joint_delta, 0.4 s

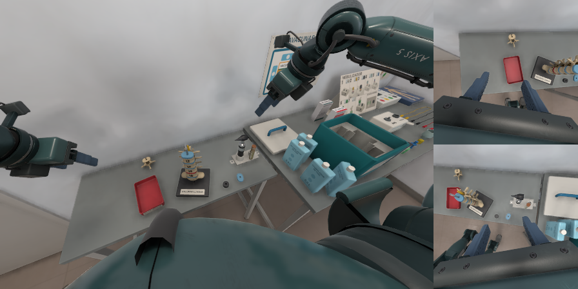R joints 122 74 -102 122 -82 79 23, 424 -275 418, 37 18 -91, 44 -90 0, 66. L joints 121 70 -117 129 79 -69 -129, 430 262 340, 43 -7 -90, -17 -99 -1, 66. Torso joints 477. Base. Camera 107 -23 646, 67 -20 -72, -29 -96 0

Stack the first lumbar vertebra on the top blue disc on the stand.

R500498500500500501501500 L500502500501499500500500 B528512383
